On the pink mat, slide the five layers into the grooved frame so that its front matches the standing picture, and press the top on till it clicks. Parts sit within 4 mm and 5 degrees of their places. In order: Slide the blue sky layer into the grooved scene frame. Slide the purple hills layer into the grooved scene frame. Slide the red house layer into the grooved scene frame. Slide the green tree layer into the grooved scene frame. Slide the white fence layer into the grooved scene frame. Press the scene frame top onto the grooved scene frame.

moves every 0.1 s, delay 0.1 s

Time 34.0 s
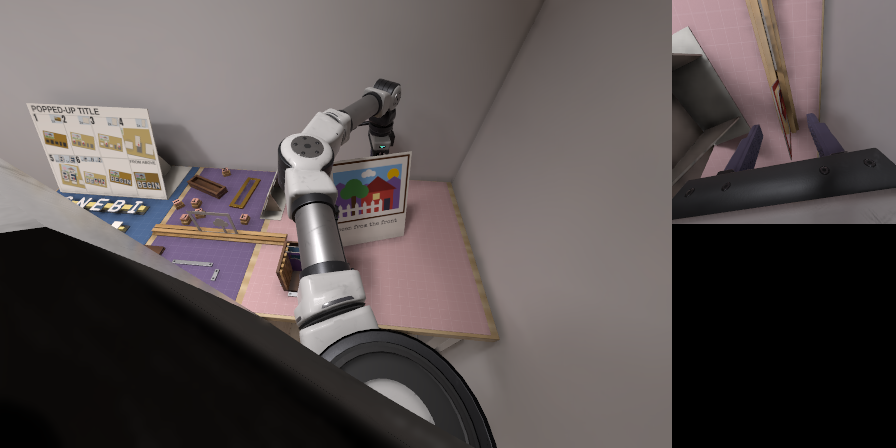C551 R532629413500600502495498600055e487565334 E528551

R500517500500500500473
R500510500
hold
R500500500
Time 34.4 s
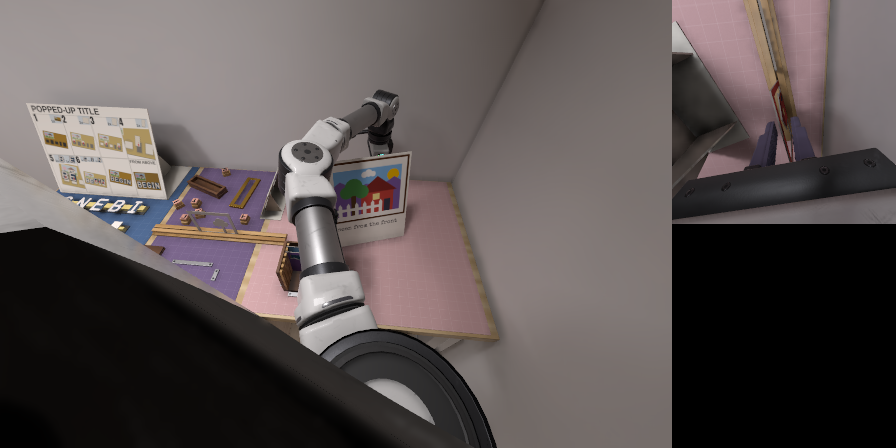C551 R531634413500600502495498600020e486569334 E528551

hold
hold
hold
hold
R500500500500500500479
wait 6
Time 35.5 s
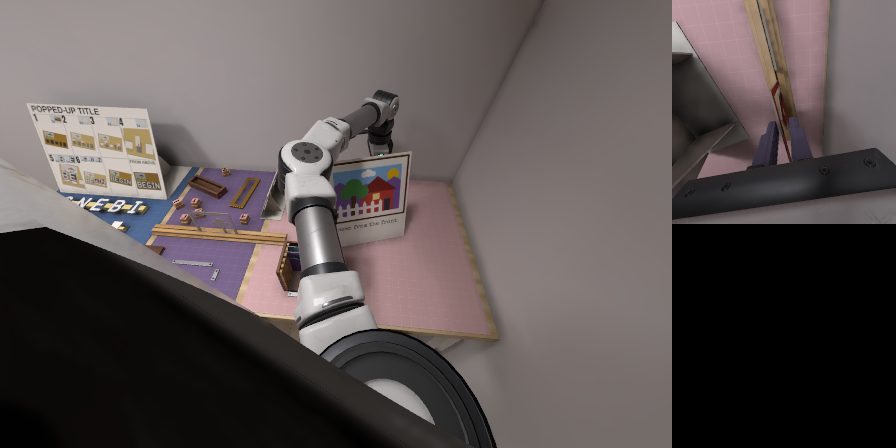C551 R531634413500600502495498600009e486569334 E528551

hold
R500494500
R500485500
R500472500
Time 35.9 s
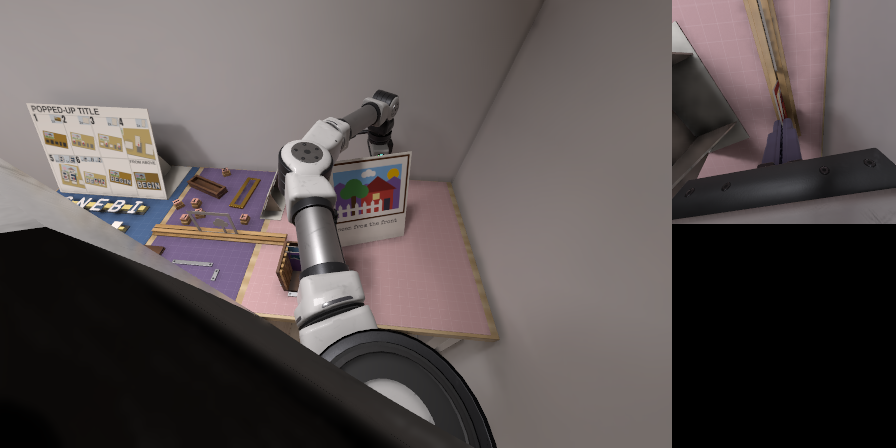C551 R531634413500600502495498600001e486568334 E528551

R500462499
R499452498
R498446497500502500500
R495443496500504500500
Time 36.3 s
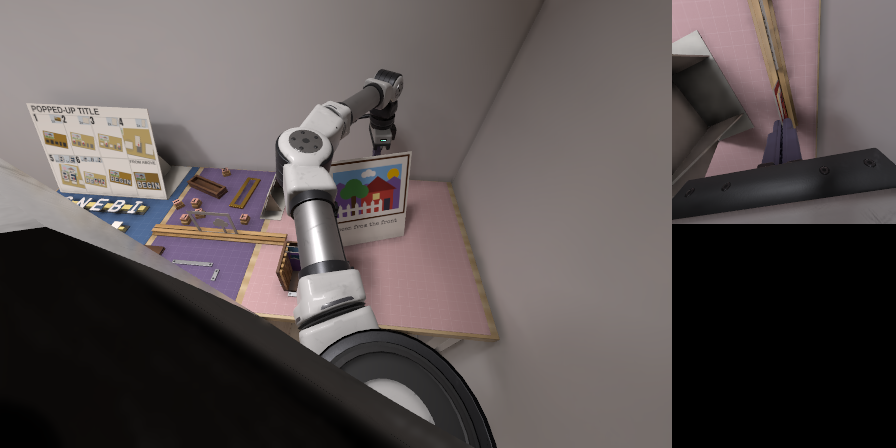C551 R531619412500600503495497600001e486561333 E528551

R492443495500507501500
R488444494500510501500
R484445492500513500500
R480447490499517500500
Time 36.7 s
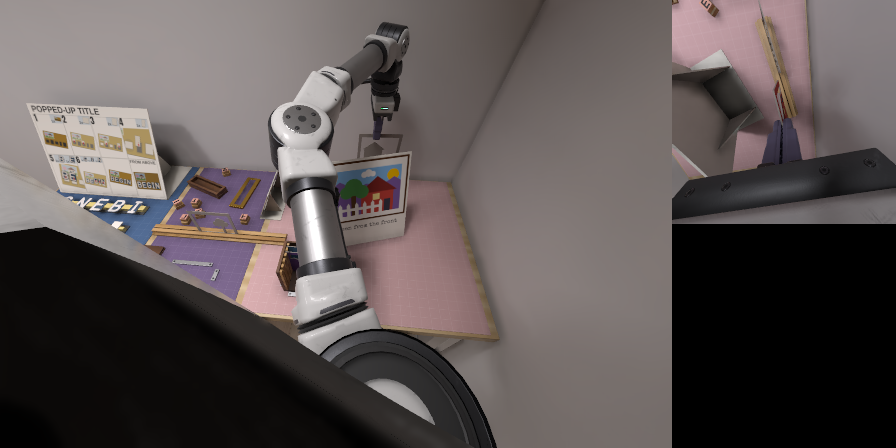C551 R528596411499600503504497600001e486550330 E528551

R477448489499520501500
R474451486500524501500
R471454481500529501500
R469459476500534501500
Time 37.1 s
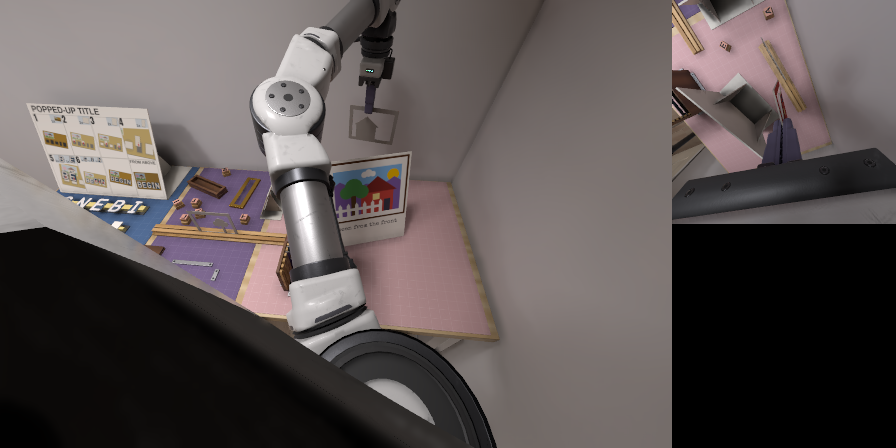C551 R519575406500600503531498595001e483541326 E528551

R470466471500538501500
R472474468500540501500
R473481466500541502500e465496479
R475487465499541502500e465500478
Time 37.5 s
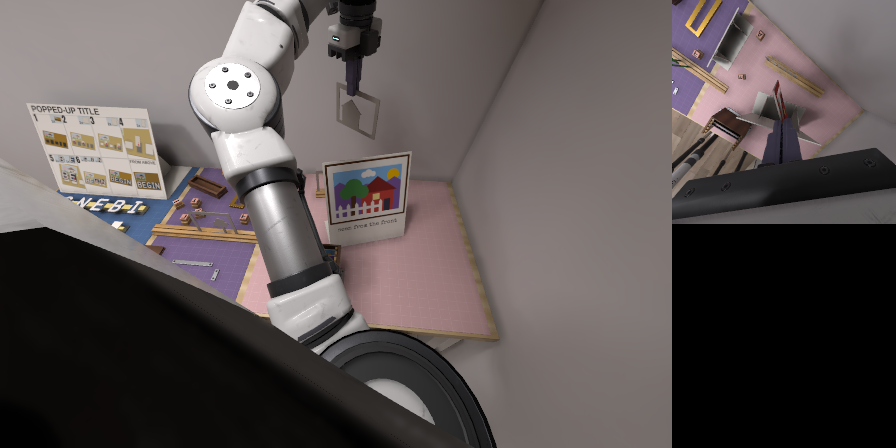C551 R507561395500600503573498568001e471534317 E528551

R477492464499541501500
R479495463499541501500
R479499463499541501500
R480501463499541501500
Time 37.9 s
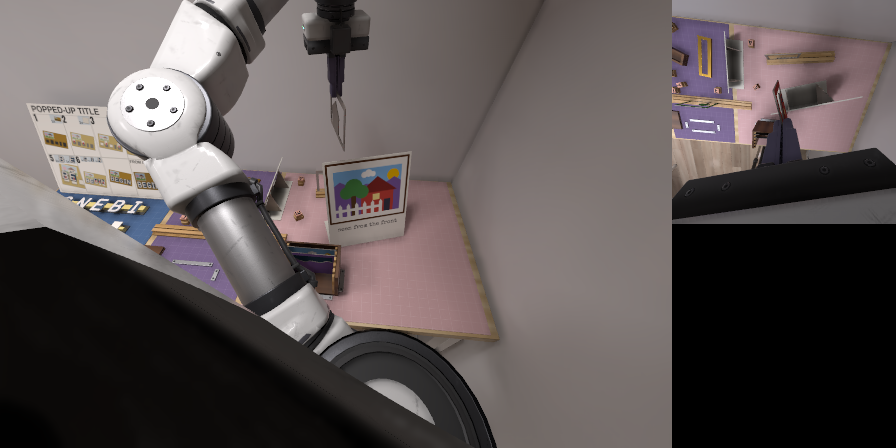C551 R498557380499600503599500517001e457534308 E528551

R481503462499541501500
R482506461500541501500e470512473
R483510461500542501500e472507468
R484515460499542501500e473504464
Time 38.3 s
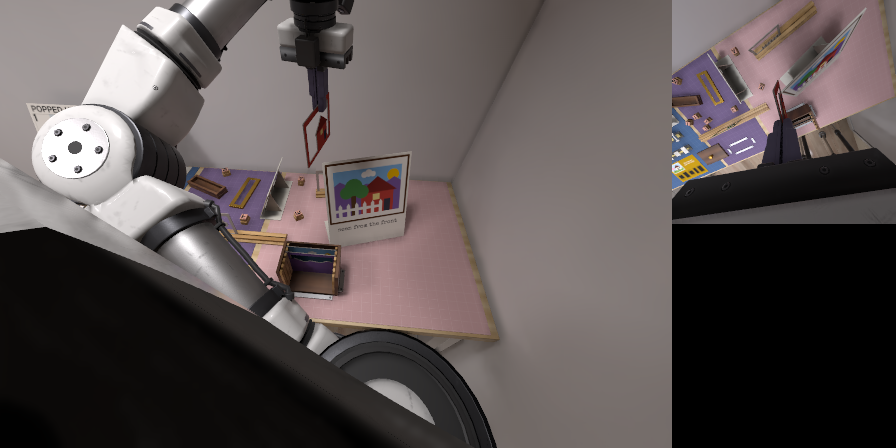C551 R490557365499600503592502461001e444539297 E528551

R487521459498541501500e474507464
R490528458498540501500e475510463
R493535459498539501500e477511461
R496541461498535501500e479514464
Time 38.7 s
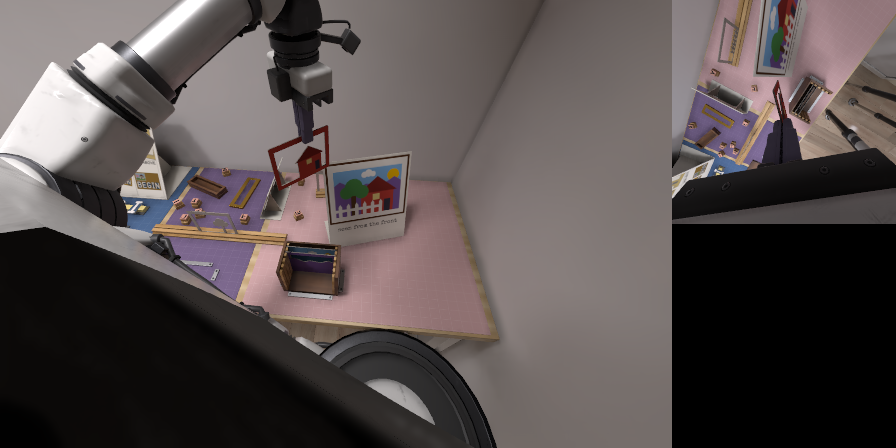C551 R485565348499600502556502417001e433541282 E528551

R500546464498531500500e483514468
R503548467498527500500e486514472
R504548470498524500500e487521479
R504545475498519499500e488528487
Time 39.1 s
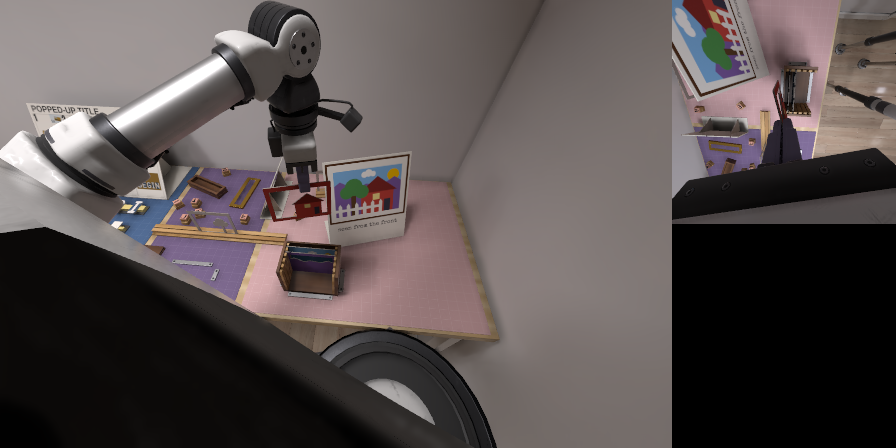C551 R485583333499600501514501401001e426546269 E528551

R503539482498513499500e491525492
R502532490499508500500e494519496
R501527495500504500500
R500519498500502500500
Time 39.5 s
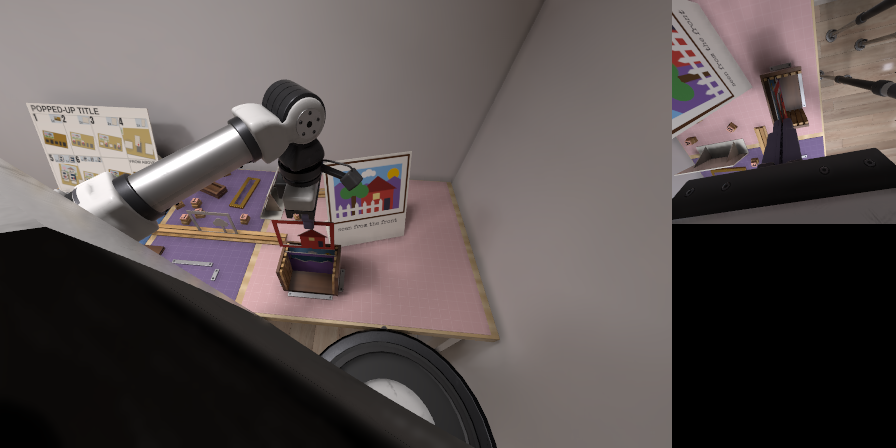C551 R486599325499600499493499400001e422556265 E528551

R500509499
hold
hold
hold
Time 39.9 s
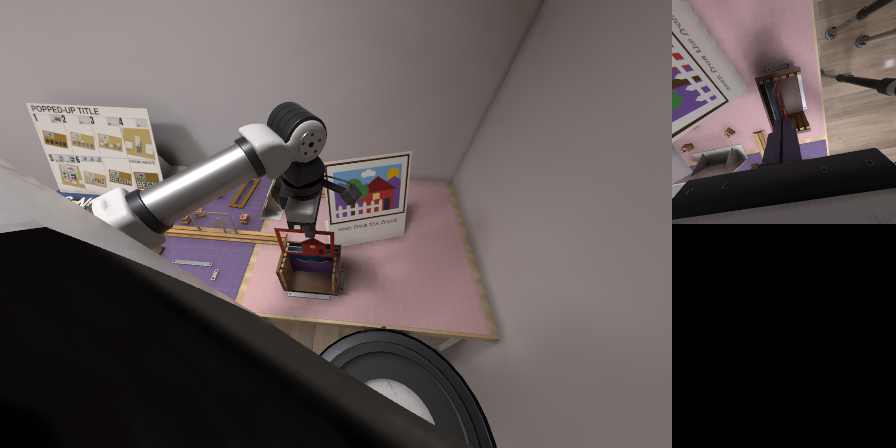C551 R486604325499600499491499400001e422559264 E528551

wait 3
R501502498
R502504497
R502505498
R501505499
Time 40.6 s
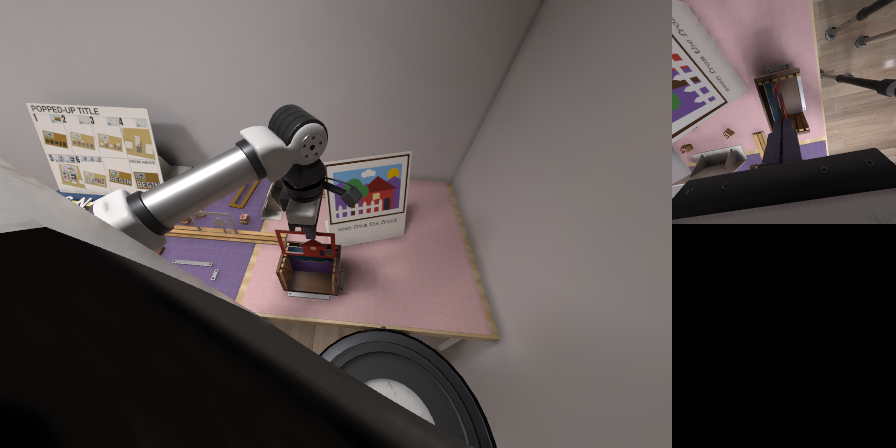C551 R487605324499600499491499400001e422559264 E528551

R500507500
R500510500
R500516500
R500523500
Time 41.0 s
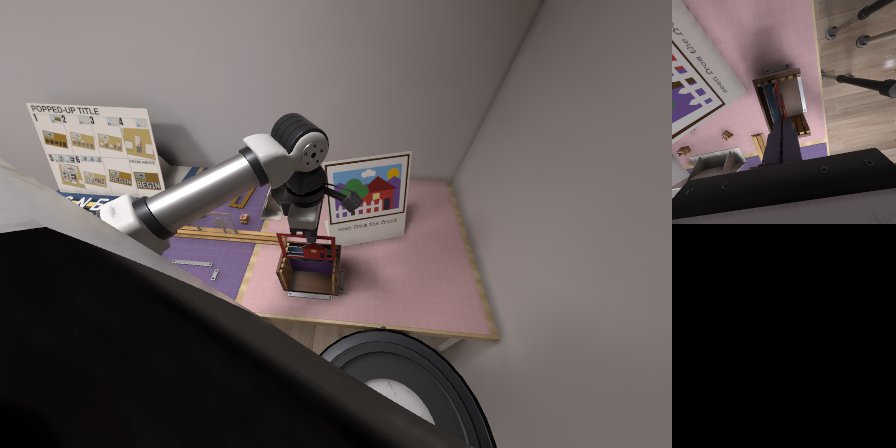C551 R487608324499600499491499400001e421560264 E528551

R500532500
R500538499
R500539499
R499535499
